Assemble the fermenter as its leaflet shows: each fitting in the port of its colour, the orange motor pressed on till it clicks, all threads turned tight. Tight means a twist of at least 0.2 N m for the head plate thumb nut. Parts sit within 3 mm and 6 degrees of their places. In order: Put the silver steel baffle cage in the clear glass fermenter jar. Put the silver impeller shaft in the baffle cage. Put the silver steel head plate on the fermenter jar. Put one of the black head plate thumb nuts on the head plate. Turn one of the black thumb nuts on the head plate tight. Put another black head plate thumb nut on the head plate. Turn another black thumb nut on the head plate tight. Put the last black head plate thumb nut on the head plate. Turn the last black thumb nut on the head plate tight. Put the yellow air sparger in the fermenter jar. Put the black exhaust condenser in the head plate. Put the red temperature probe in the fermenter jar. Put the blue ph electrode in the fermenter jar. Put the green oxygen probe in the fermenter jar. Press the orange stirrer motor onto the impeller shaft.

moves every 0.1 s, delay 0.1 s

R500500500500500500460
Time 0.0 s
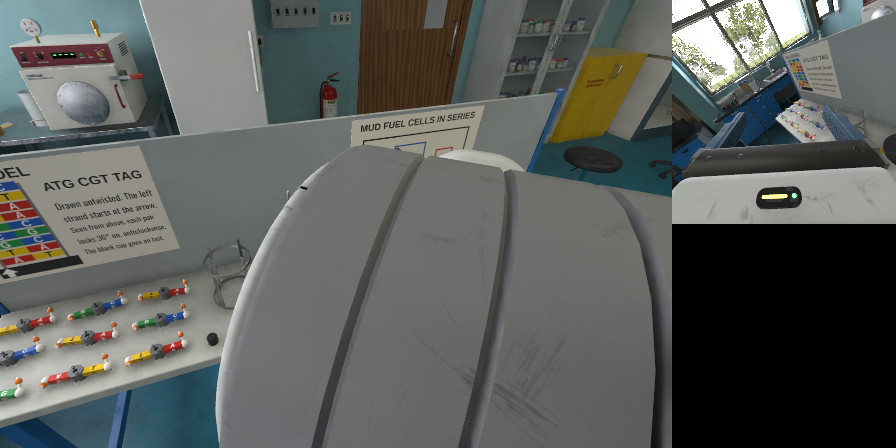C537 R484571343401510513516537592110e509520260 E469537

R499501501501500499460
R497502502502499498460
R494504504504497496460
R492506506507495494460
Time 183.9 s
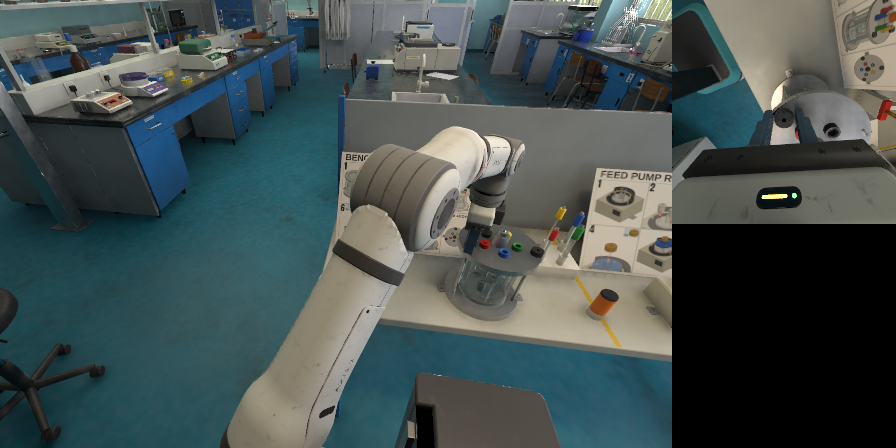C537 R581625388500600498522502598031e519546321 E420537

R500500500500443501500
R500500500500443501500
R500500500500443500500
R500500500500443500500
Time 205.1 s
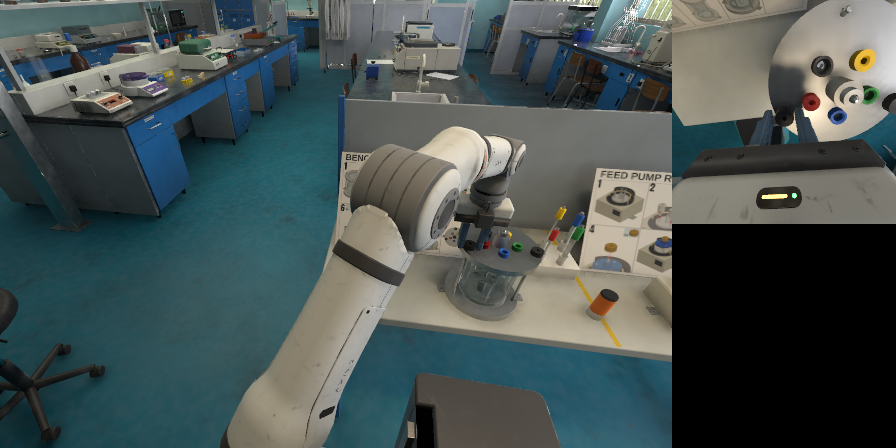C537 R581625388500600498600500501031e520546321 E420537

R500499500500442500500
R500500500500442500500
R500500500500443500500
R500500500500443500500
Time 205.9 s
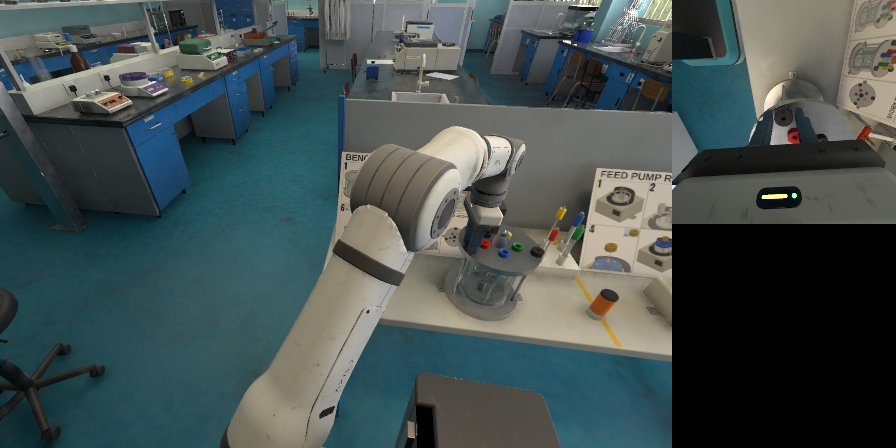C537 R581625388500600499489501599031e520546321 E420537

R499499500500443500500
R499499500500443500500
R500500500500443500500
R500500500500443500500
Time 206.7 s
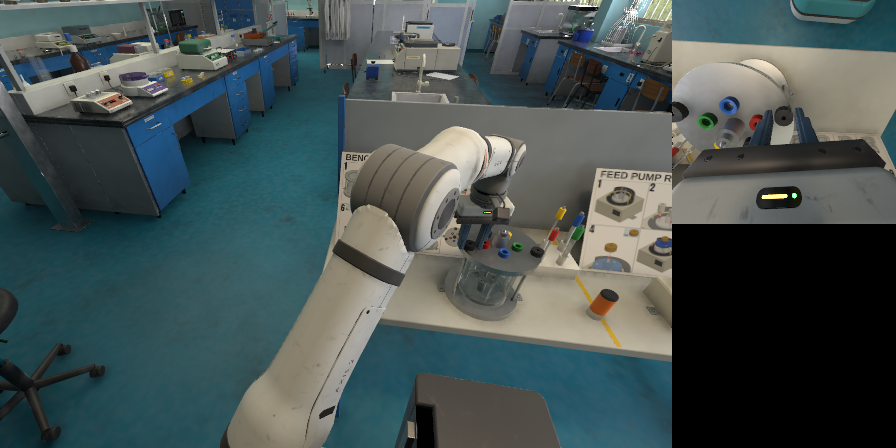C537 R581625388500600499402499480031e520546321 E420537

R500500500500442500500
R500500500500442500500
R500500500500443500500
R500500500500452500500
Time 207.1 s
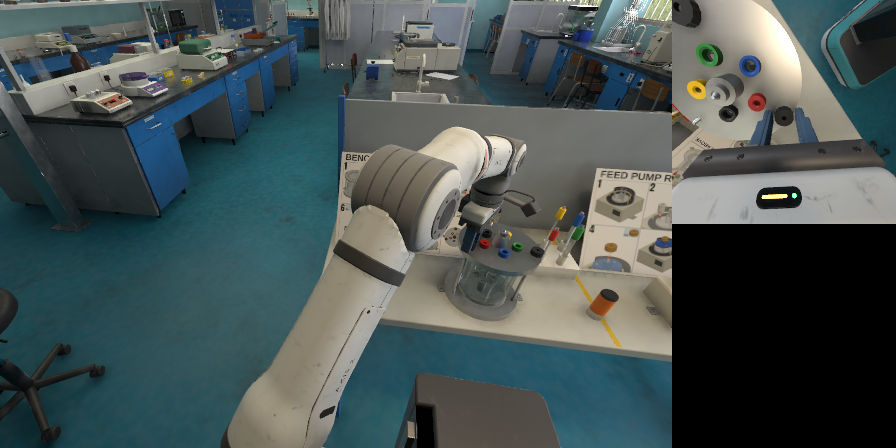C537 R581625388499600498449498414031e520547321 E420537

R500500500500472500500
hold
hold
R499499500501501500483
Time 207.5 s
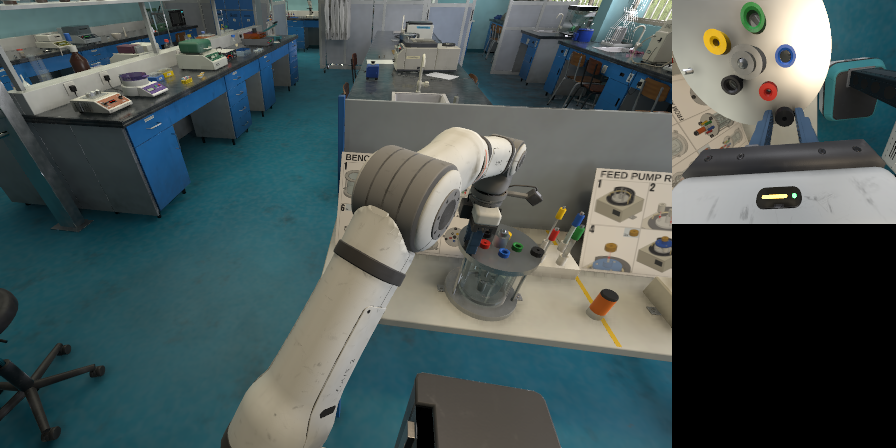C537 R581625388499600498481498402031e520547321 E420537

hold
R500499500500500500500
hold
hold
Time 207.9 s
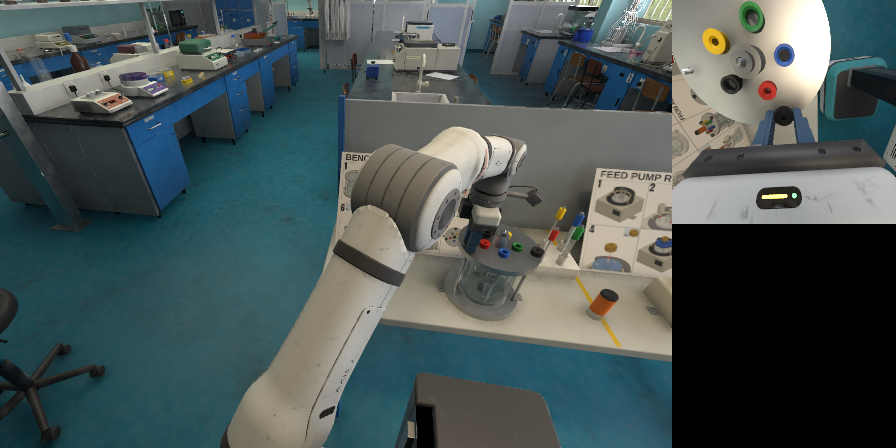C537 R581625388499600499481499402025e520547321 E420537

hold
R500500500500508500500
R501500500500528500500
R501500500500545500500
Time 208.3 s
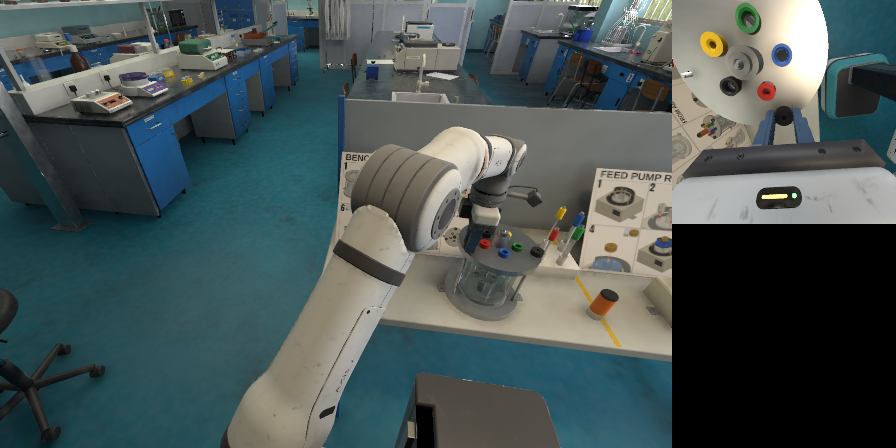C537 R580625388499600499465499407025e520546321 E420537

R500500500500552500500
R500500500499553500500
R500500500499553500500
R500500500499553500500
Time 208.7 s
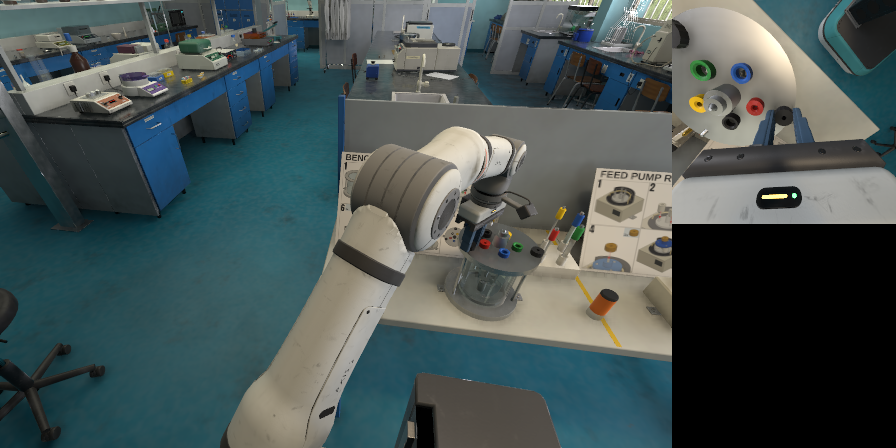C537 R581625388500600499410499456025e520546321 E420537

R500500499499553500500
R500500499499553500500
R500500499500553500500
R500500499500553500500
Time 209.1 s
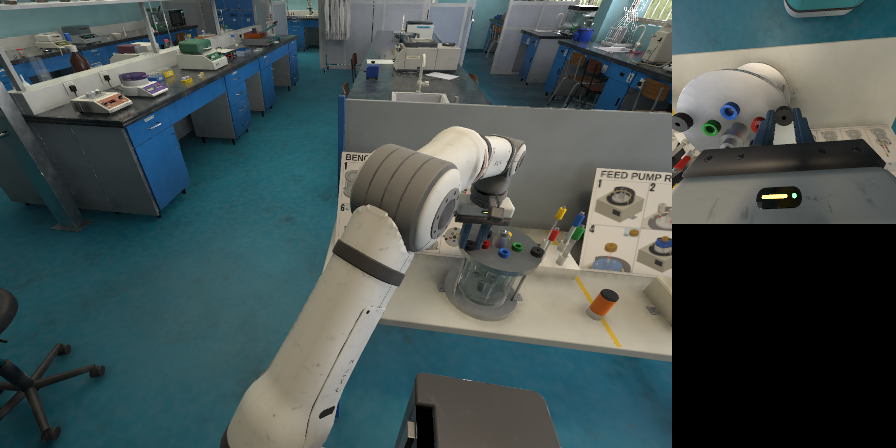C537 R581625388500600499405500531025e520546321 E420537

R499500499499553500500
R499500499499553500500
R499500500500553500500
R499500500500553500500
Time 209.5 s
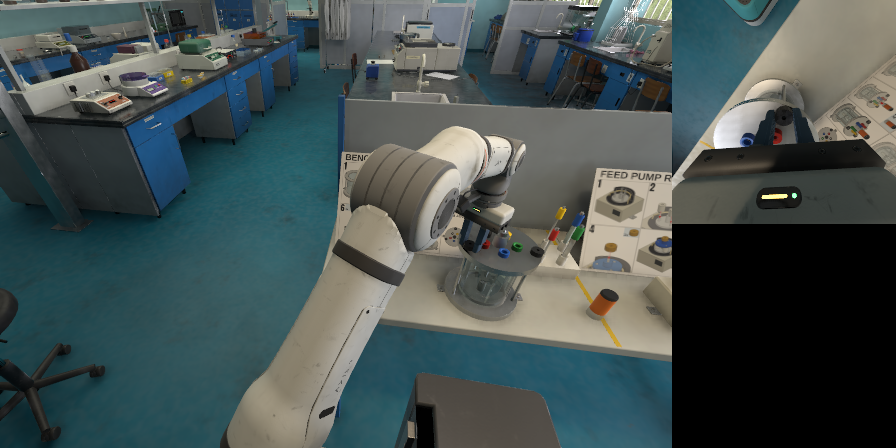C537 R581625388500600499453501588025e519546321 E420537

R499500500500553500500
R499500500500553500500
R499500500500552500500
R499500500500552500500
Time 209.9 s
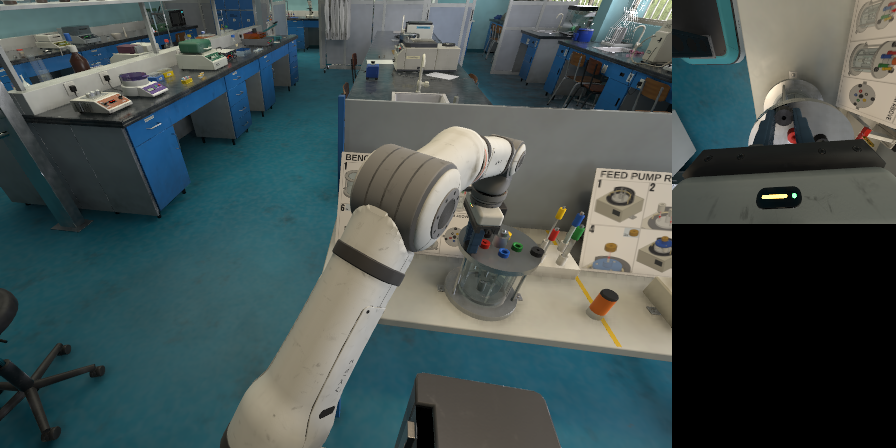C537 R581625388500600499527501596025e519546321 E420537

R499499500500553500500
R499499501500550500500
R499499501500541500500
R499499501500533500500
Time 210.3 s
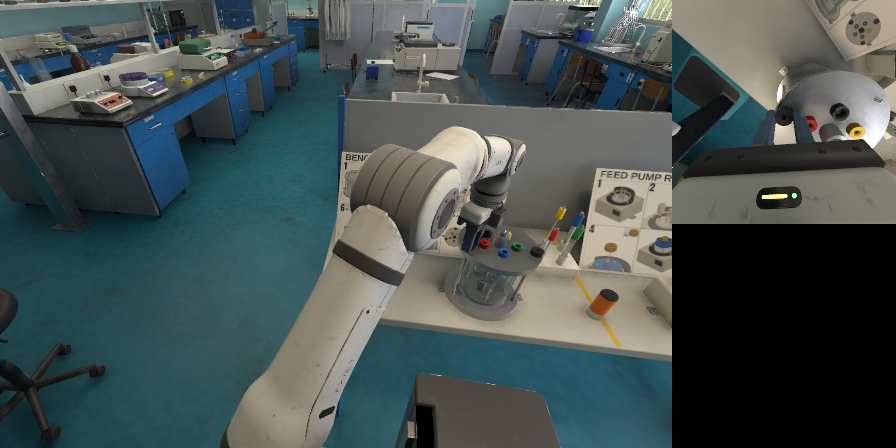C537 R581625388500600498582501557025e519546321 E420537

R499499501500529500500
R499499501500529500500
R499499501500529500500
R500499500500525500500
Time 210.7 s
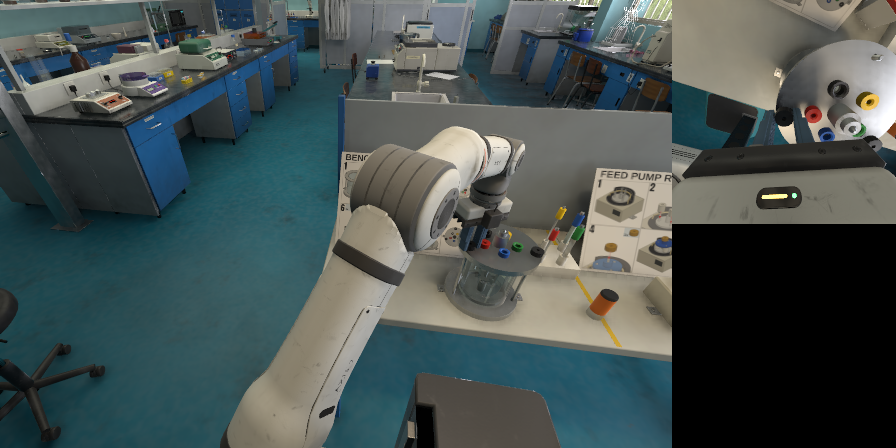C537 R581625388500600498598500518024e520546321 E420537

R500499500500514500500
hold
hold
R500499499500507500500
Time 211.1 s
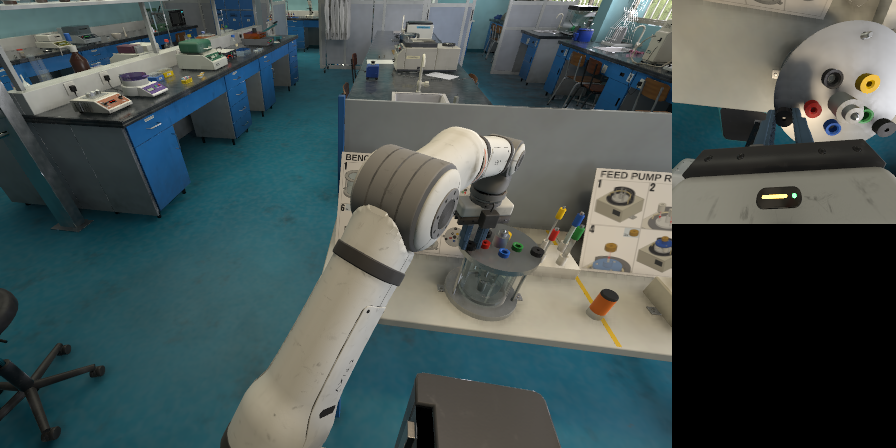C537 R581625388500600498600500507023e520547321 E420537

R500499499500513500500
R500499499500516500500
R500499499500515500500
R499499500500510500500
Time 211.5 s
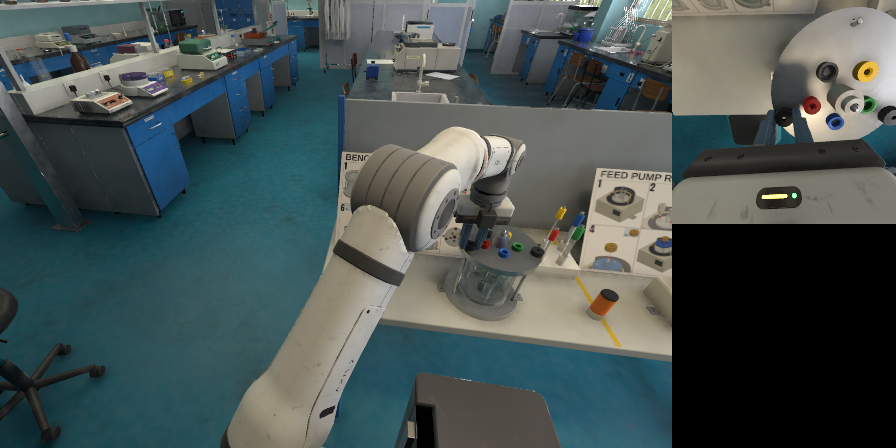C537 R581625388500600498599500488023e520547321 E420537

hold
hold
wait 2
R500500500500501500510
R500500500500501500508
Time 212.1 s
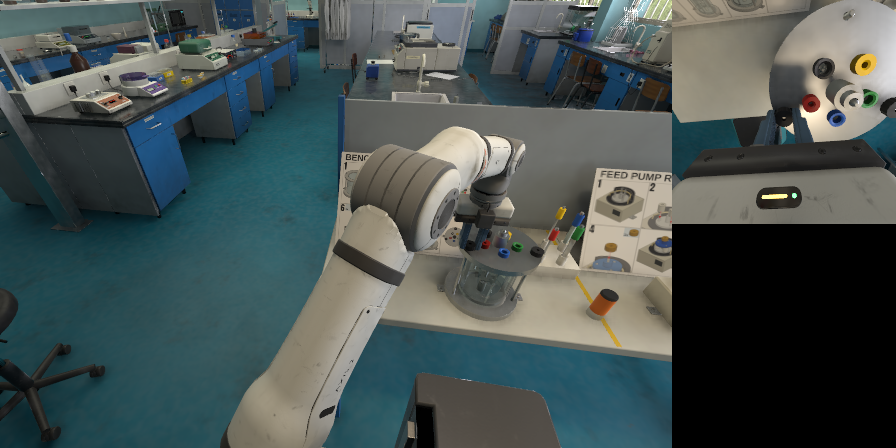C537 R581625388500600498599500485023e520547321 E420537

hold
hold
R499494500
R499485500
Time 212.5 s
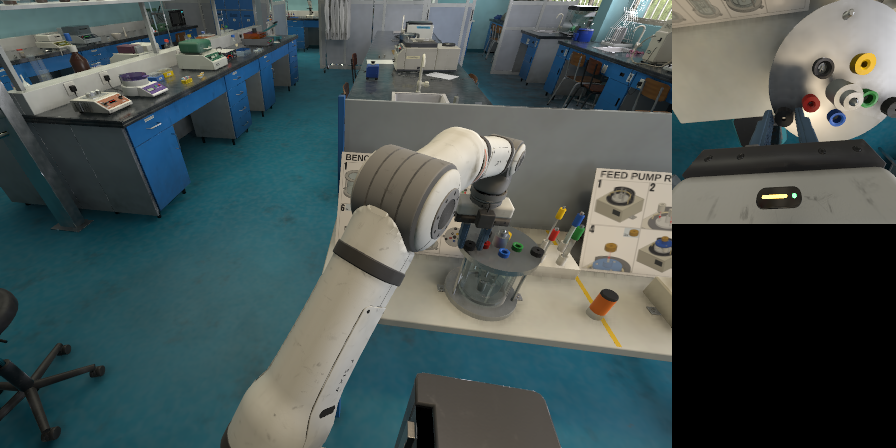C537 R581624388500600498599500484031e520546321 E420537

R495475500500497500500
R487467499500491499500
R476467500500483497500
R466474500500475495500
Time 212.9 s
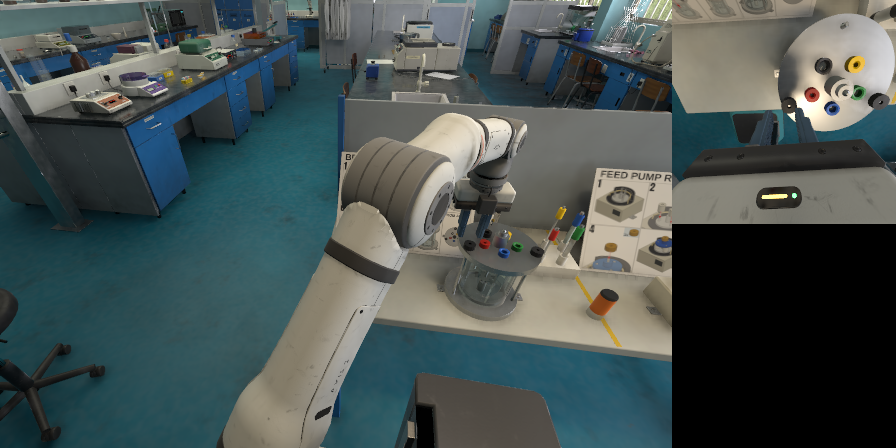C537 R576612388502600499600498497031e514542318 E420537

R460481501500471495500
R458483501500469495500
R458483500500469494500
R457483500500469494500
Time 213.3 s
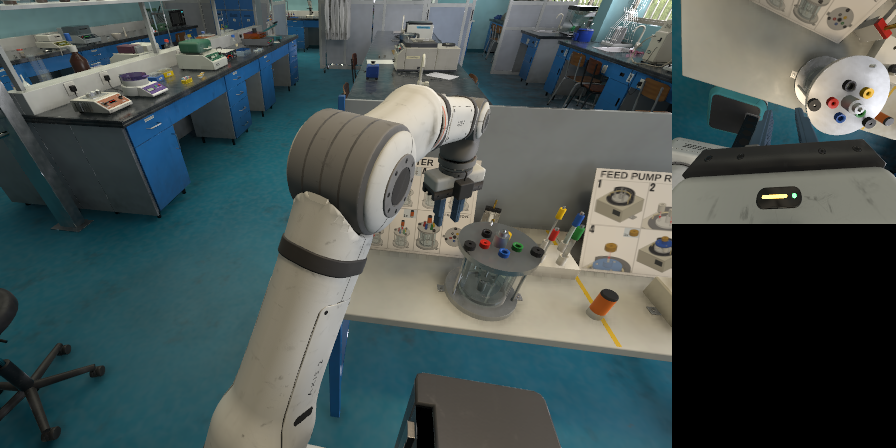C537 R559605388510599501591490540031e501532311 E420537

R457483501501470495500
R458484502500470495500
R458484501500470495500
R457484501500469495500
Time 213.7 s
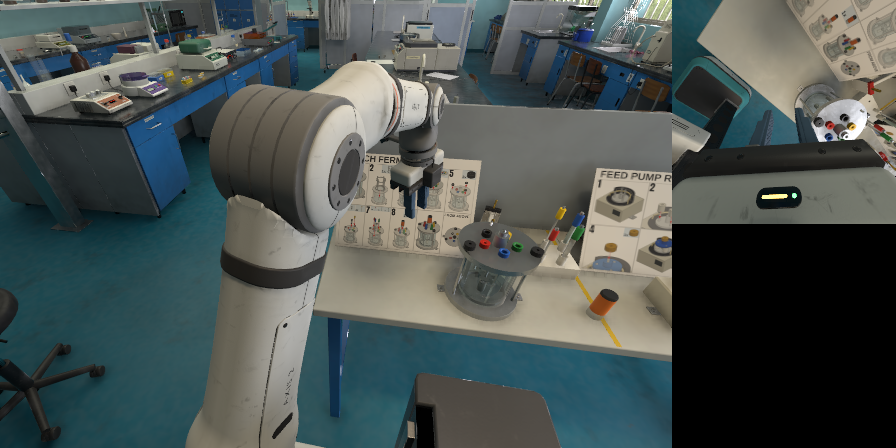C537 R541598389516598508564484575031e490526302 E420537

R458483501500469495500
R458483502500470495500
R457483502501470495500
R457484501501470496500
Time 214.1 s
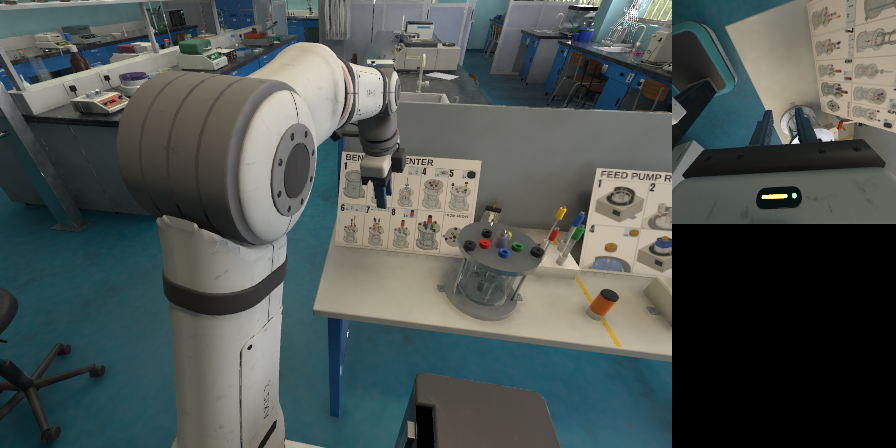C537 R523591390518597516524480595031e482522293 E420537

R457484501500469496500
R457484502500469495500
R456483502500470495500
R456483501500470495500
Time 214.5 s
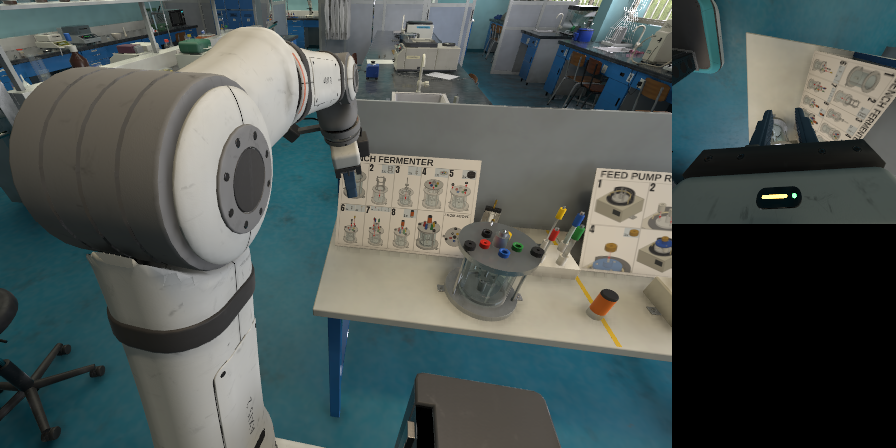C537 R505584390516596524479480596031e477520285 E420537

R457483502500469495500
R456484501501469495500
R456483501501470495500
R456483501500470495500
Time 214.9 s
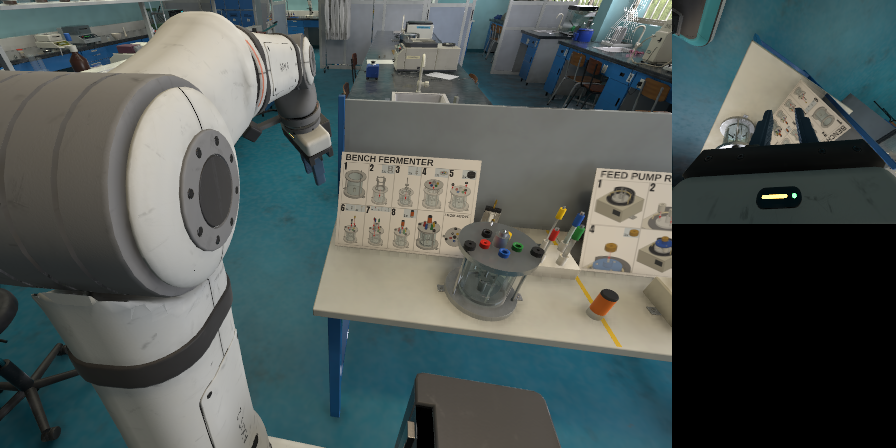C537 R487577391512594531438483577031e474520280 E420537

R456484502500469495500
R456484501500469495500
R456483500501469495500
R456484500501470496500
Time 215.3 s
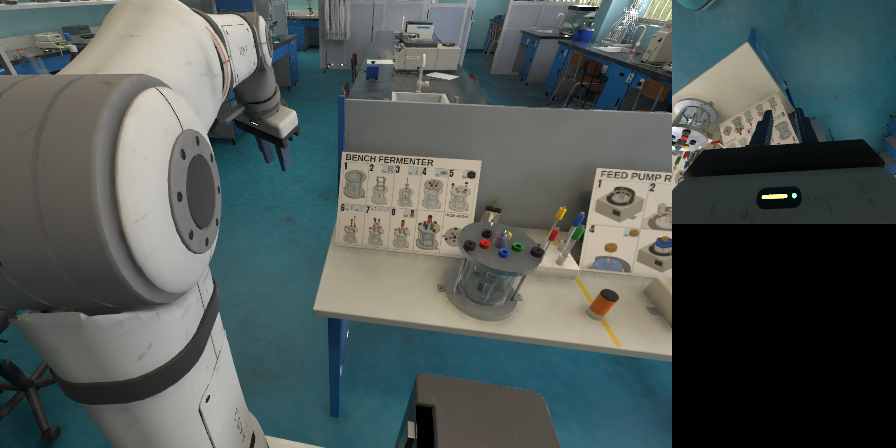C537 R468570391505594534410489542031e473519278 E420537

R455484501500470496500
R456484501500470495500
R459485500501471495500
R464487499501475496500
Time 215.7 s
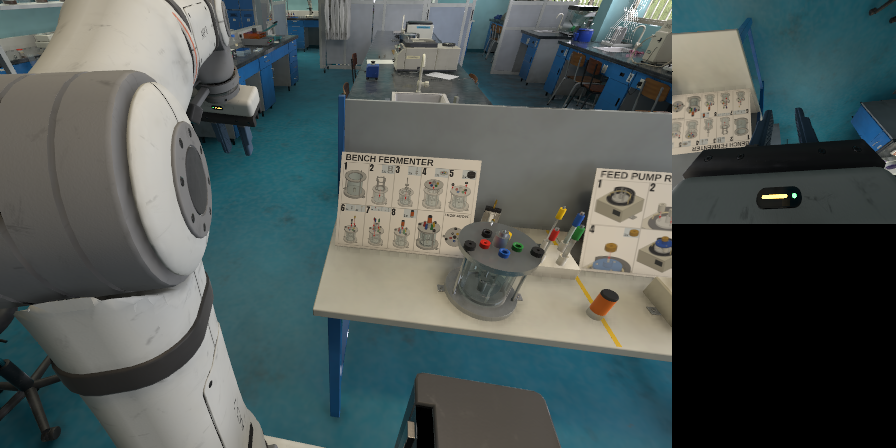C537 R450564391496594535400496500031e472520280 E420537

R471490500500480497500
R478493501500485498500
R486495500500490499500
R492496499500494500500
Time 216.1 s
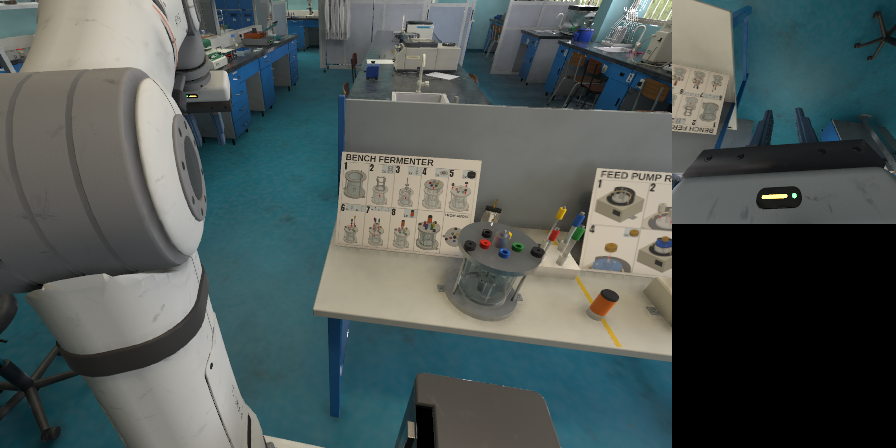C537 R440560391492594533403500477031e470520283 E420537

R496498500500497500500
hold
R499500500
R499500500500500500500
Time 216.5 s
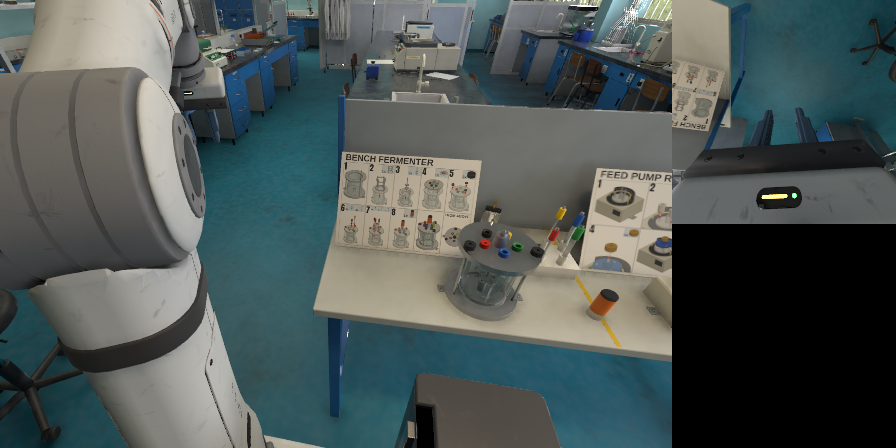C537 R439560391491594533403500474031e470520283 E420537

hold
hold
hold
B503500500
B510500500
